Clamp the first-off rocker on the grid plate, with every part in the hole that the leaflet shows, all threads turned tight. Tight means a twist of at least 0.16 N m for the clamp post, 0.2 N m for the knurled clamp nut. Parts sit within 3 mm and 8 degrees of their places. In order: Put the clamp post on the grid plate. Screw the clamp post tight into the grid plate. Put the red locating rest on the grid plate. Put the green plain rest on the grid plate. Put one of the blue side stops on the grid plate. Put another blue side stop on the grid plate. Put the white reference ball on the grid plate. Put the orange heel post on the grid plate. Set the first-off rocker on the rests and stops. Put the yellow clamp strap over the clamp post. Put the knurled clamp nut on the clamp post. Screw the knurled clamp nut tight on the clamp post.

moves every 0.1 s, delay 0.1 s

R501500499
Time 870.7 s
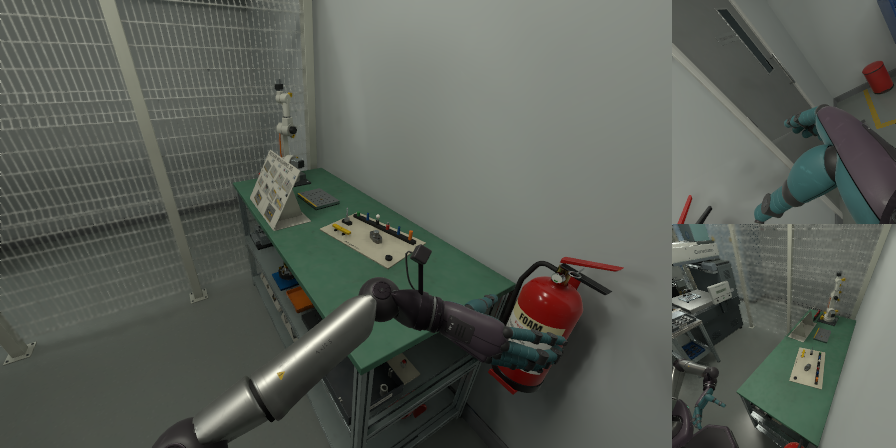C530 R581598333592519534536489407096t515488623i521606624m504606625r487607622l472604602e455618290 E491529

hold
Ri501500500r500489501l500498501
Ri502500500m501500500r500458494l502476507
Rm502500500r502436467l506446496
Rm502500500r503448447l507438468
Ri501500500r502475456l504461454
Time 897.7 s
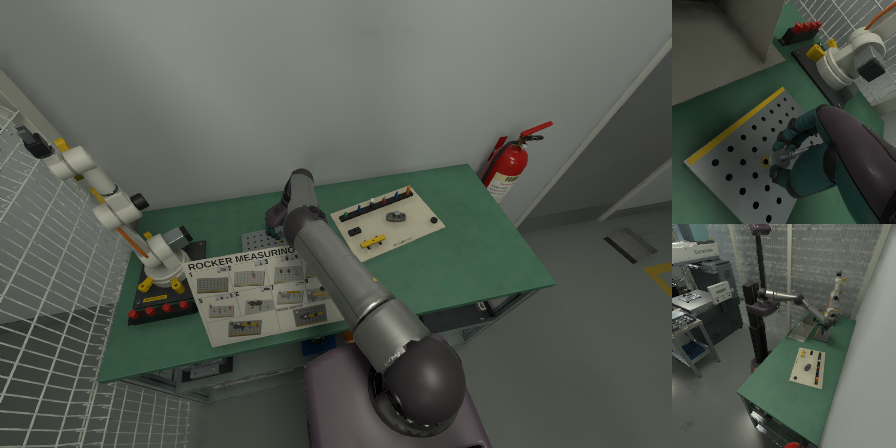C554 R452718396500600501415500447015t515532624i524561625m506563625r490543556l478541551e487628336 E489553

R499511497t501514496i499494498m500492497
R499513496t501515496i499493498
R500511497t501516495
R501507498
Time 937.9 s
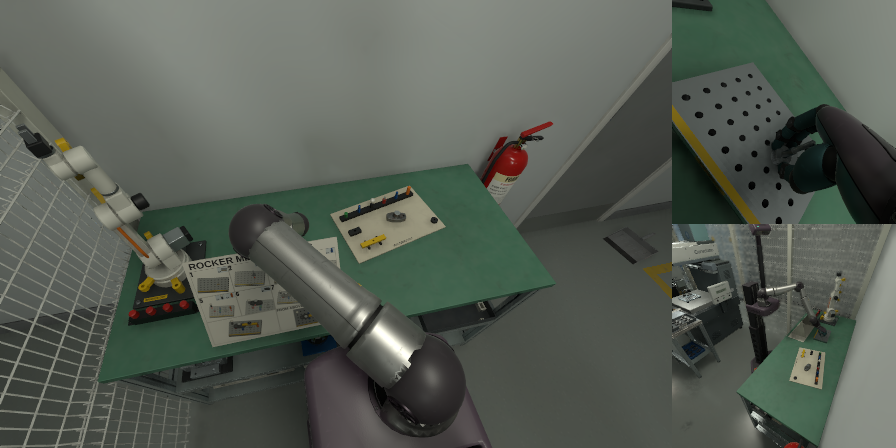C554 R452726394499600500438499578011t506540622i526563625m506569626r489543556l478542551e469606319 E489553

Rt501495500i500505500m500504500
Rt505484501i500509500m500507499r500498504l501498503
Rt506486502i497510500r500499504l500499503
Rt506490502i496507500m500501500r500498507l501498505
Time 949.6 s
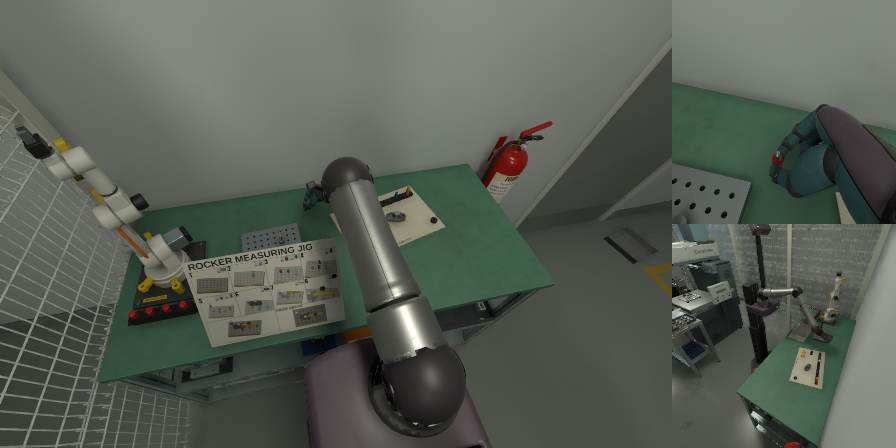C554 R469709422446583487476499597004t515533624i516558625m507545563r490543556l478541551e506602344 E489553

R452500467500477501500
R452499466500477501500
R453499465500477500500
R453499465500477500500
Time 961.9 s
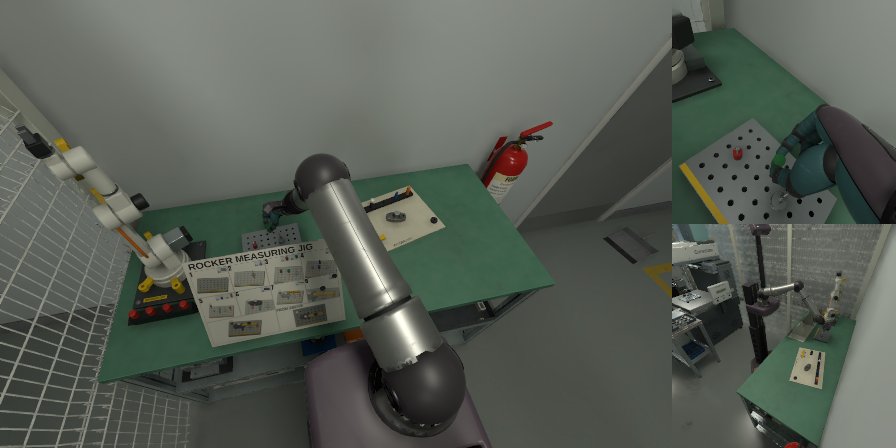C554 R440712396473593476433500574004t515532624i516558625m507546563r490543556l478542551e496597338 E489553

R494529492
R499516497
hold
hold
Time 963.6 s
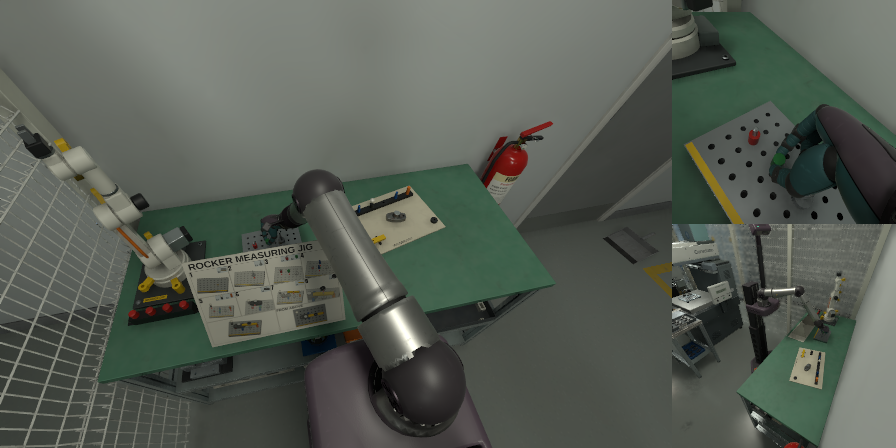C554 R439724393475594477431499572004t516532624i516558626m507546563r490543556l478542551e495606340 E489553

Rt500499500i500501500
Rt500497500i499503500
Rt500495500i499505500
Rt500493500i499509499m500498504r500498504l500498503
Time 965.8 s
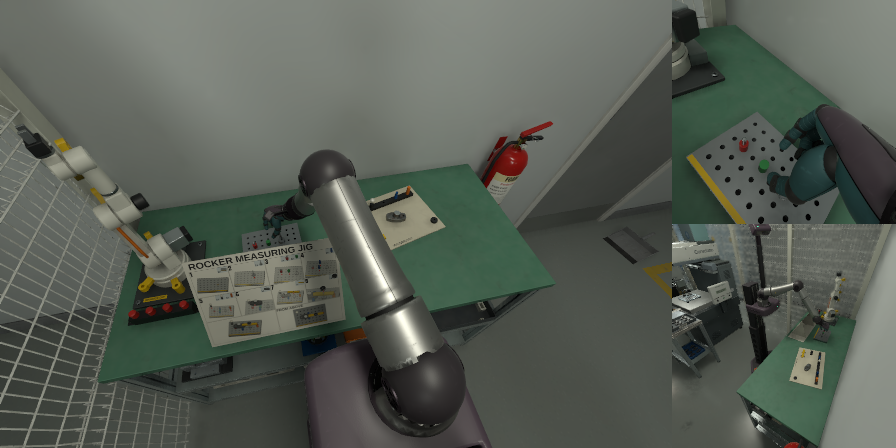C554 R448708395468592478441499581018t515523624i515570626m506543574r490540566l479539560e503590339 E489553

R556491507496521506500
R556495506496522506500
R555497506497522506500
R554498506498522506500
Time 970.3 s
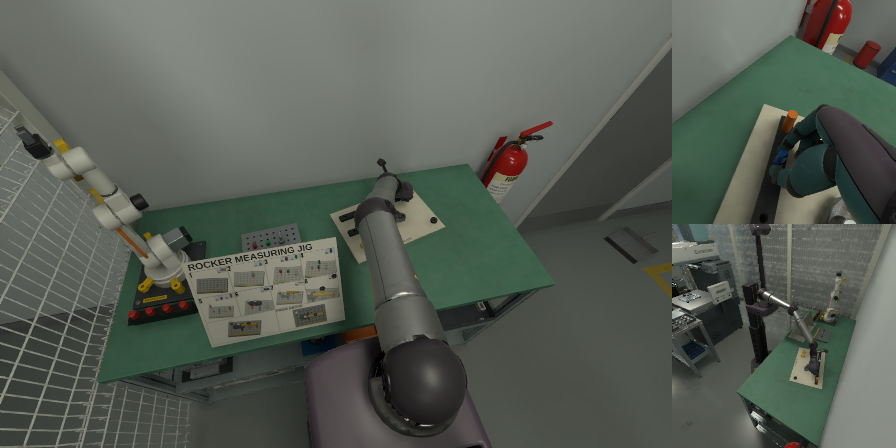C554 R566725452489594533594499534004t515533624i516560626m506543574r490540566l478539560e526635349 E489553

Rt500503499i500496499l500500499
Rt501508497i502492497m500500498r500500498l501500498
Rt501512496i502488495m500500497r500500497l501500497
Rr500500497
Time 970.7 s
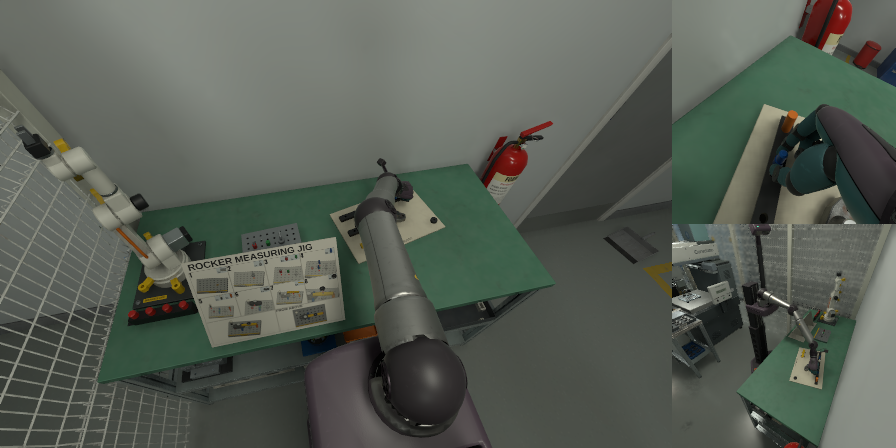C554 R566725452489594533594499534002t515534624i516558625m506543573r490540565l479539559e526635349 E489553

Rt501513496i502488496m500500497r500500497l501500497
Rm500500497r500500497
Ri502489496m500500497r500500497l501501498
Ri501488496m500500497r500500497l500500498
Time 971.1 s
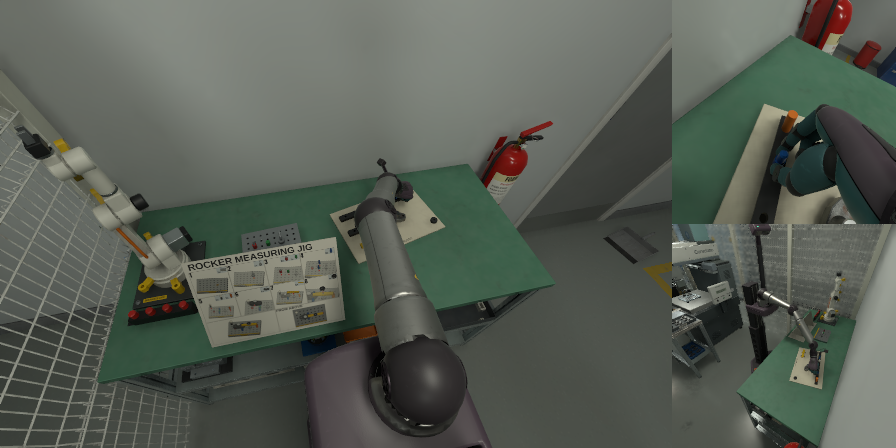C554 R566725452489594533594499534001t515534624i517558625m506543569r490540561l479539555e526635349 E489553

hold
Rm500500497r500501497l500500498
hold
Rm500500497l500501498
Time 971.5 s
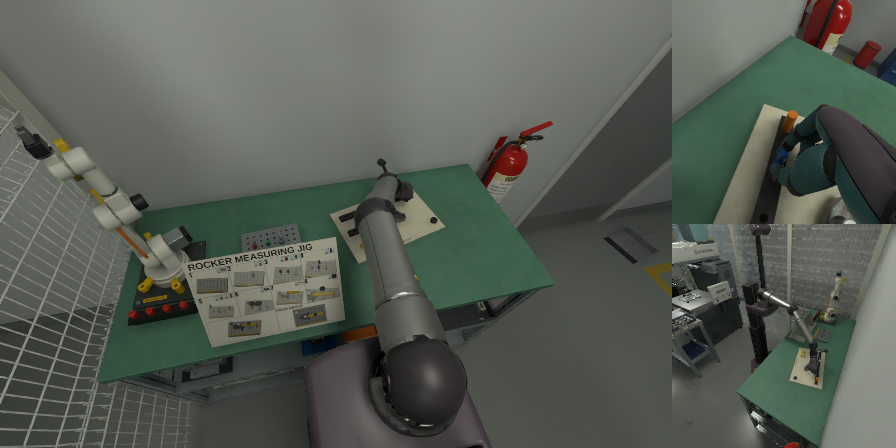C554 R566725452489594533594499534001t515534624i516558625m506544566r491540558l479539553e526635349 E489553

R500496498
R500491498m500501498r499501499l500501499
R500483498
R500474498
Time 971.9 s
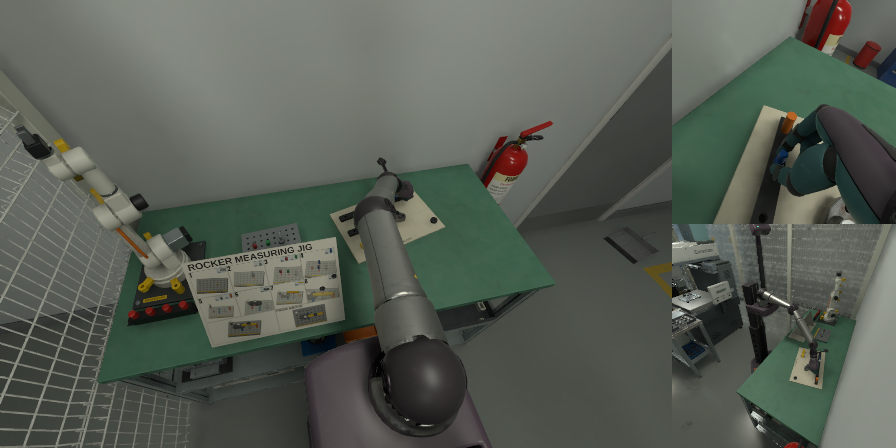C554 R566723452489594533594499534002t515534624i516558625m506544563r490541557l478540551e525632349 E489553

R492468498500497500500t502512496r500502499l500501499
R478465496500492500500
R464470494500486500500
R456479493500481500500
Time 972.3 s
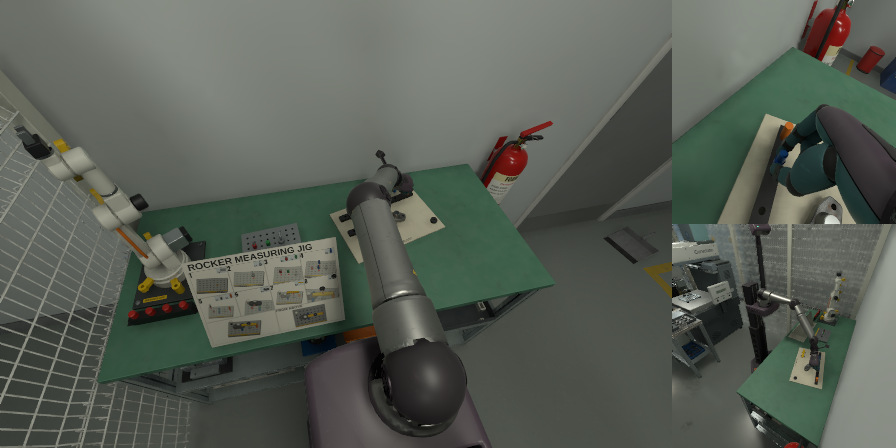C554 R560712451486594532591499542002t515534624i516558625m506545563r490543556l478541551e519619349 E489553

R455488492499479500500
R456494493499477500500
R457496494500477500500
R458497494500477500500
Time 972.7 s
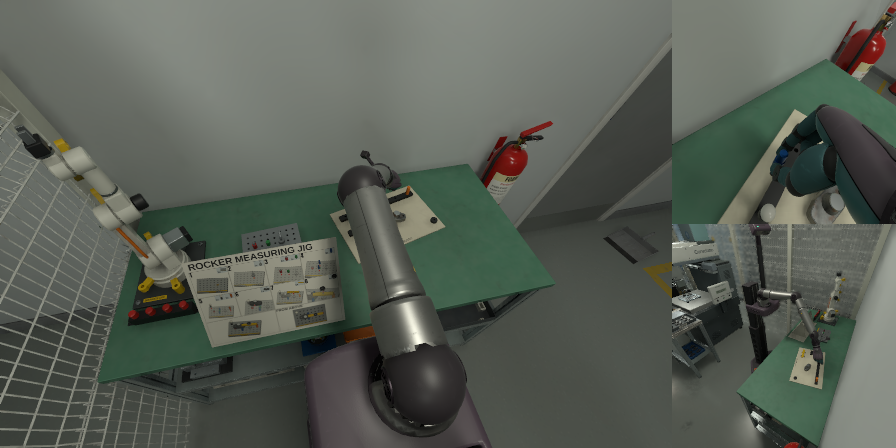C554 R544709449479594526577499564002t515534624i516558625m506545563r490543556l478541551e517608348 E489553

R458498493500477500500
R457498493500477500500
R457499493500477500500
R457499493500477501500
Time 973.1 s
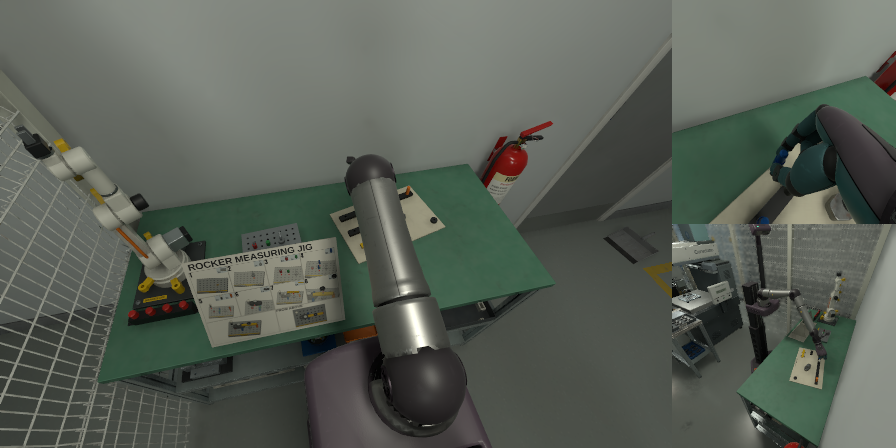C554 R529709447473594520556499583002t515534624i516558625m506545563r490543556l478541551e522601348 E489553

R457499492500477501500
R457499491500476501500
R458498490500476500500
R458499488500477500500
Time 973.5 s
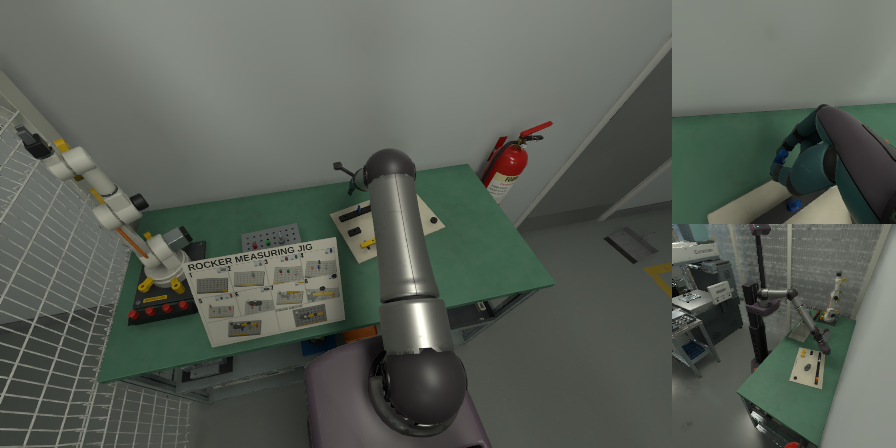C554 R514709443469594511531499595002t515534624i516558625m506545563r490543556l478541551e531599348 E489553

R458499487500477501500
R459500486500477501500
R460499485500477501500
R460498485500477501500
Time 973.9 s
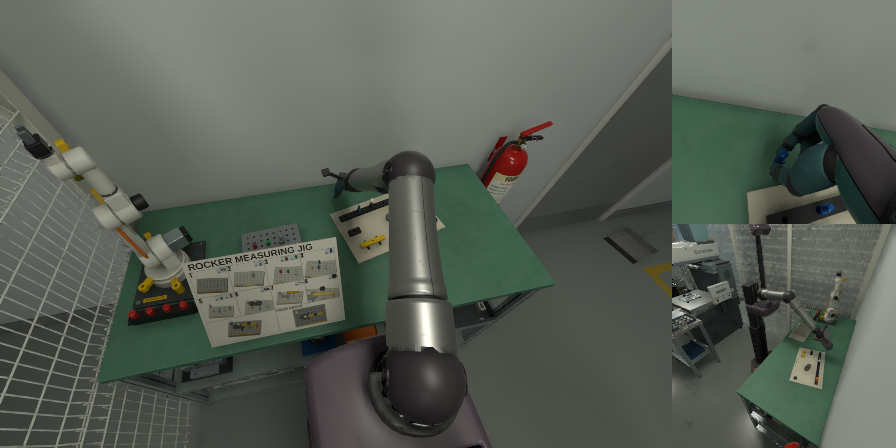C554 R499709439467594502503499600002t515534624i516558625m506545563r490543556l478541551e541602349 E489553

R460499483500477501500
R460499482500477501500
R460500480500477500500e519529500
R461499479500477500500e513531502
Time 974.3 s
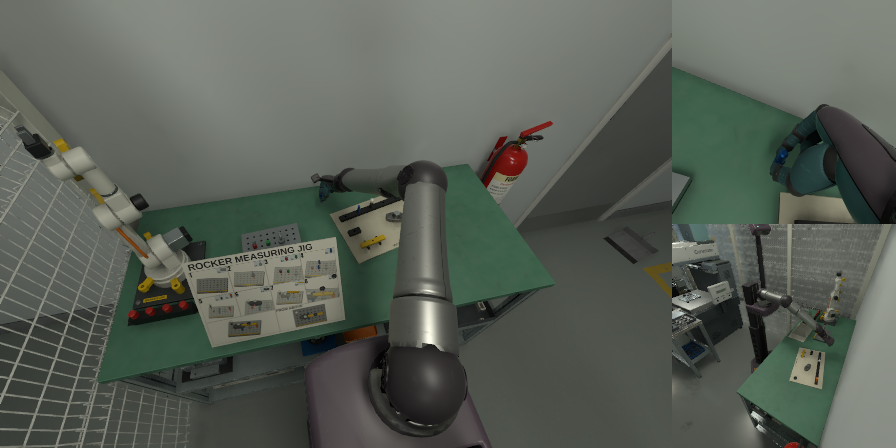C554 R484709432468594492476499597002t515534624i516558625m506545563r490543556l478541551e548609349 E489553

R462499478500477500500e508529501
R462499478500477501500e501526501
R462500476499477501500
R462500475499477501500
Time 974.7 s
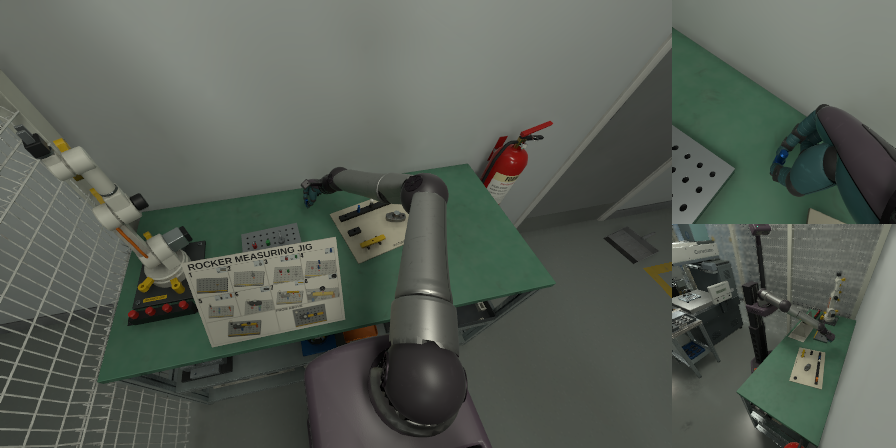C554 R471710425471594484450500586002t515534624i516558625m506545563r490543556l478541551e550618349 E489553

R463500474500477501500
R463499474500477501500
R463499473500477500500
R463500473500477500500
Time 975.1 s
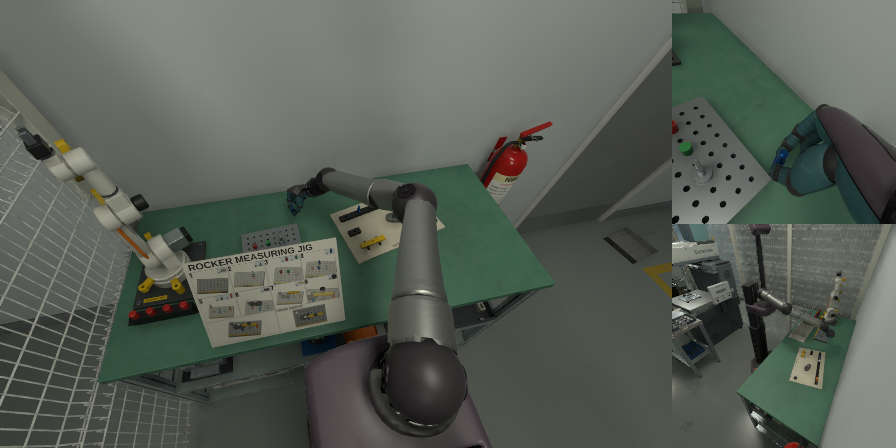C554 R458710415477594476428500569002t515534624i516558625m506545563r490543556l478541551e545625350 E489553

R463501473500477500500
R461504472500477500500
R460510471500479500500
R460519470499483501500
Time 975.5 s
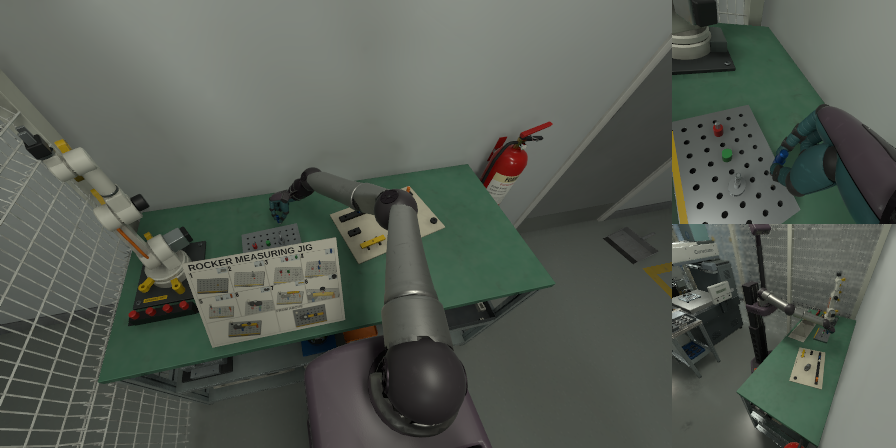C554 R445712406484594471412500547002t515534624i516558625m506545563r490543556l478541551e534631350 E489553

R468525475499489501500e468527494
R479526483e477525494
R491520492e486518495
R498510497501500500500e493510498
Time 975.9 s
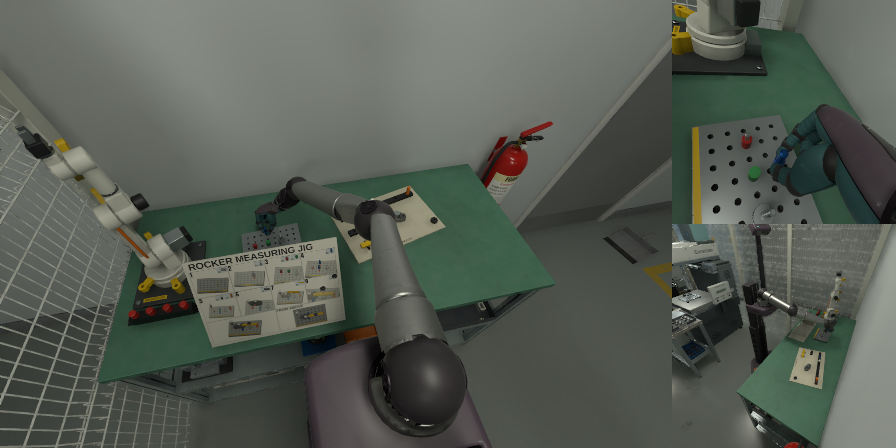C554 R436720399487594468407500538002t515534624i516558625m506545563r490543556l478541551e526638348 E489553

hold
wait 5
R502499499
hold
hold
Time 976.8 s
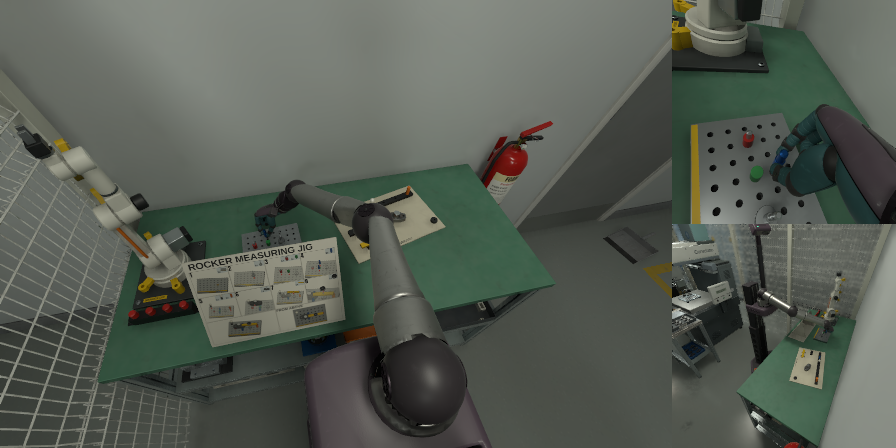C554 R436721399487594469407500538002t515534624i516558625m506545563r490543556l478541551e525639348 E489553

hold
R503501498
R504504497
R504506497
R502506497
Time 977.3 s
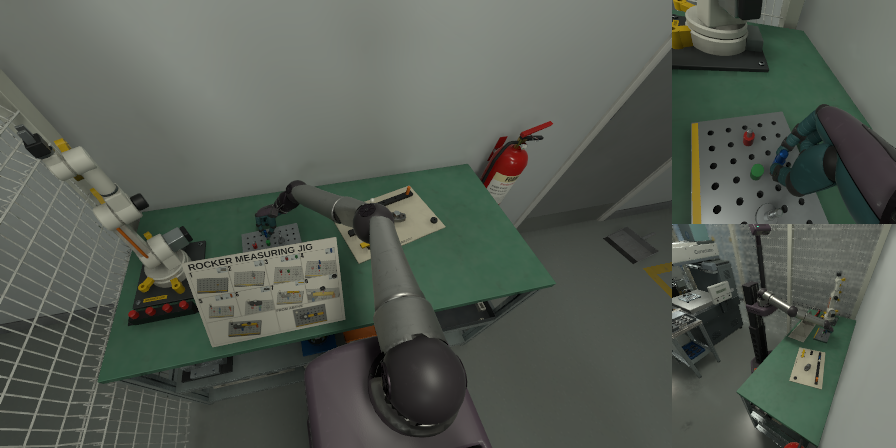C554 R437722399487594469408500538002t515534624i516558625m506545563r490543556l478541551e526639348 E489553

hold
hold
hold
R501498499
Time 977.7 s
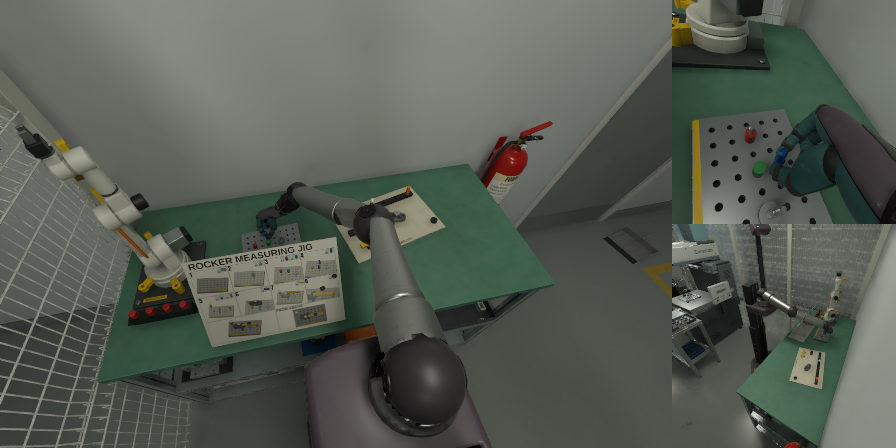C554 R437723399487594469408500538002t516535624i516558625m506545563r490543556l478541551e526640348 E489553

R502495498
hold
R501495499
R501497499
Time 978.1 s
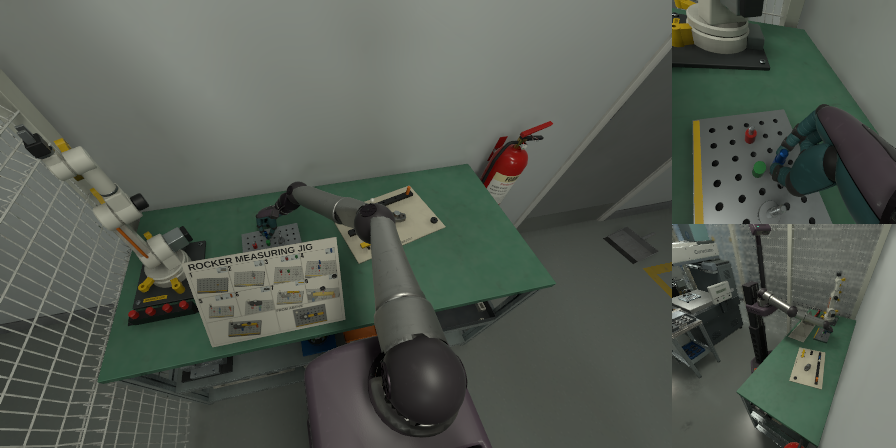C554 R437722398487594469407500538002t516534624i516558625m506545563r490543556l478541551e527639348 E489553

hold
hold
R501500499
R501502499
R501504499
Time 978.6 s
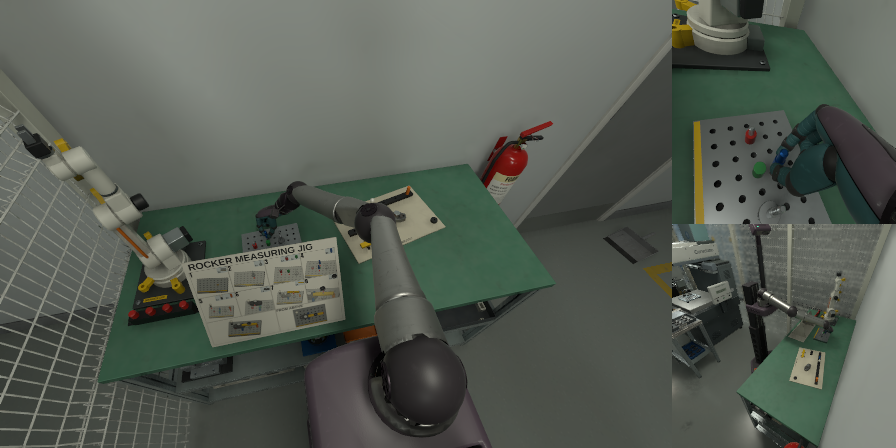C554 R437722399487594469407500538002t516534624i516558625m506545563r490543556l478541551e526639348 E489553

R501504499
hold
Rt500511497i502487495
hold
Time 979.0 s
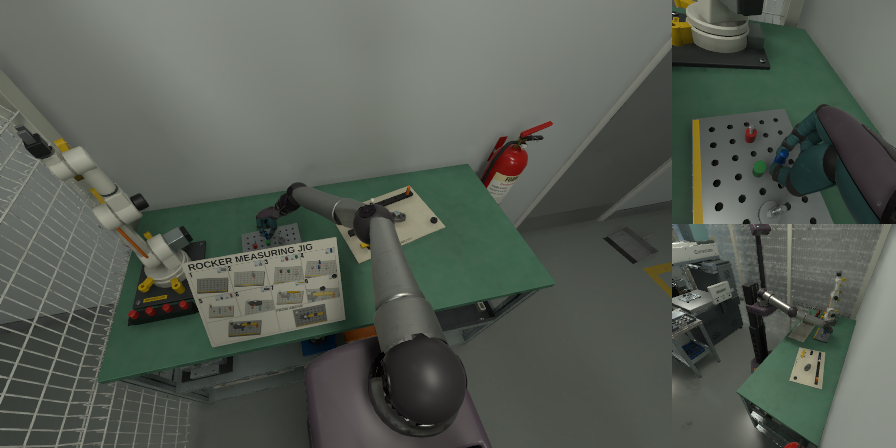C554 R437723399487594469407500538002t516534624i516558625m506545563r490543556l478541551e526640348 E489553

hold
R501504499
R501507499t501510497i501491497
R501507499t500503499i500497499
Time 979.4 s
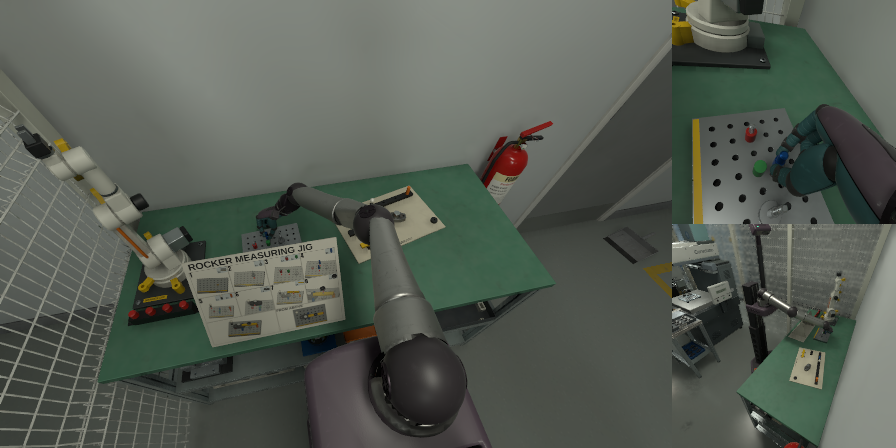C554 R437724399487594469407500538002t515533624i516557625m506545563r490543556l478541551e525641347 E489553

Rt500499500i500501500
Rt500497500i500503500
Rt500495500i499505500
Rt500494500i499508500m500500502r500498504l500499503
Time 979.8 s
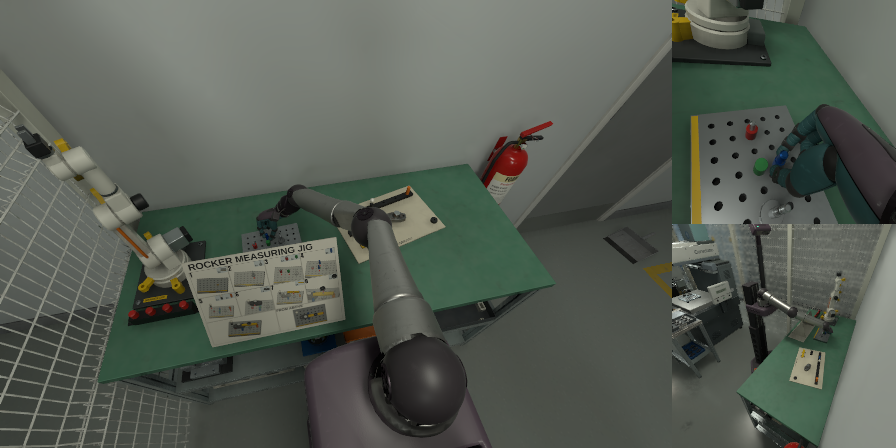C554 R437726399487594469407500538006t515531624i516560625m506545563r490543556l478541551e525642347 E489553

Rt500497500i499506500m500499507r500499504
Rm500499505r500498507l501498506
Rr500500504l501499503
Rm500499504r500500504
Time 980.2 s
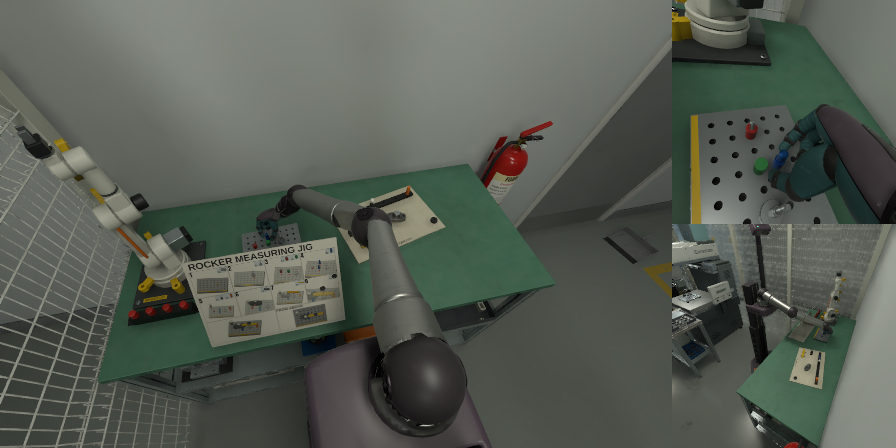C554 R437726399487594469407500538013t515527624i515567625m506543568r490541561l478540555e525642347 E489553

Rr500500502l500500502
Rr500500502
Rm500500502r500500502
Rm500501502r500499501l500500502
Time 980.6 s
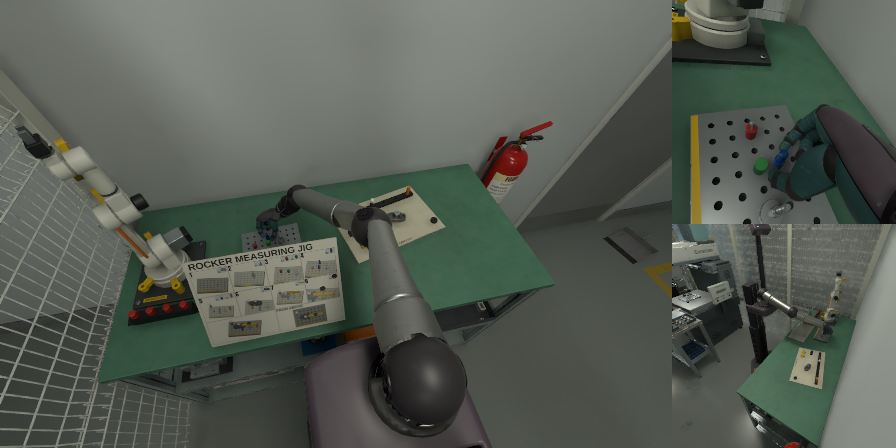C554 R437726399487594469407500538012t515527624i515567625m506543573r490541565l478539559e525642347 E489553

Rr500499501
hold
R501496499m500501501l501500501
R501487499
R503474499t500496500i500504500
R508459501501501500500
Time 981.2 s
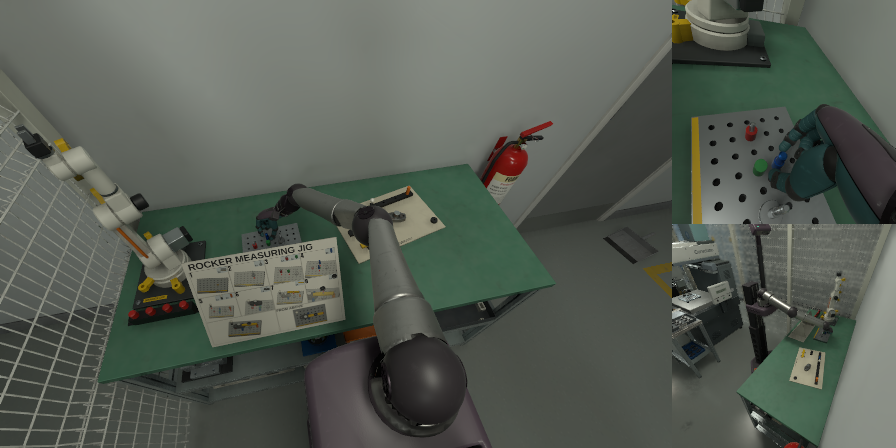C554 R437722399487594469408500538013t515527624i515567625m506544574r490540566l479539560e527639348 E489553

R516451504502503499500i500503500
R532456511503505498500
R548469517504507498500
R559482521505508497500e546478498
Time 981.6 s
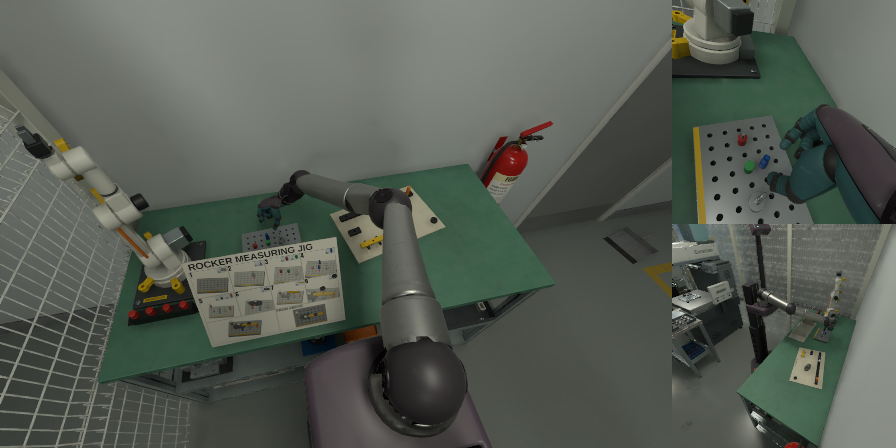C554 R446708402487595473410500543018t514524624i515570625m506544574r490540566l479539560e538625351 E489553

R563489522505509497500e545484496
R564493522505509497500e543490494
R564496523505508497500e538492493
R564498523505508497500
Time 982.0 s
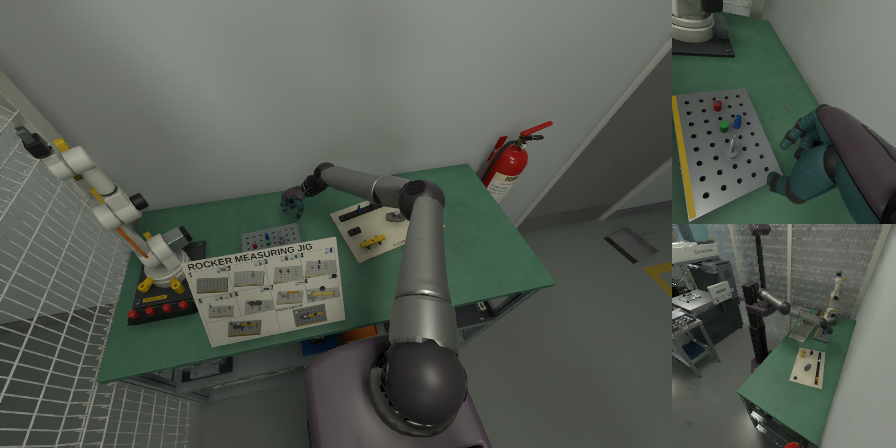C554 R468705411488597481415500552018t514523624i515570625m506544574r490540566l479539560e554620349 E489553

R564499523505508497500
R564499523505508497500
R564499523505508496500
R563499523504509496500
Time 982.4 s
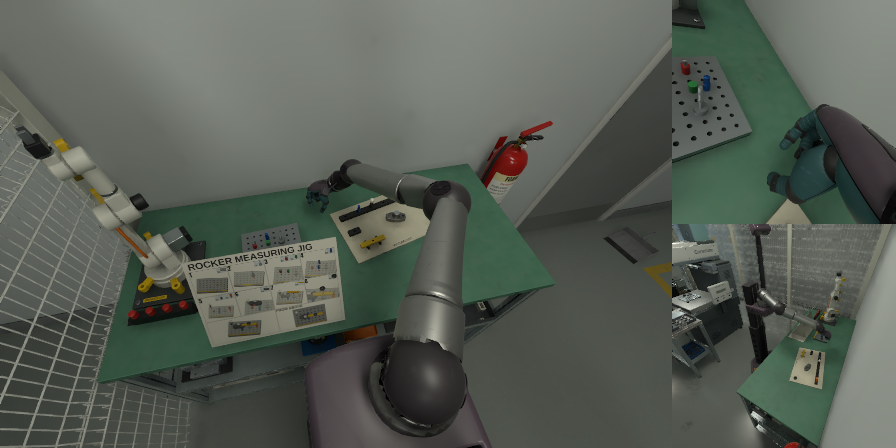C554 R490705420490599488420499560018t514523624i515570625m506544574r490540566l479539560e565618346 E489553

R563500523504509496500
R563502523504509496500
R563506523504508496500e518509493
R557514520504506496500e513519494
